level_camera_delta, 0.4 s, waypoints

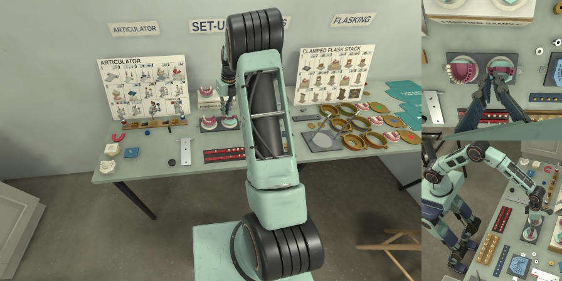R 74 587 638, 0 100 -1, 92 1 38, 8. Base. Camera 674, 0 79 61, 100 0 0

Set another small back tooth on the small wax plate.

R500504508502506500498 B500500500
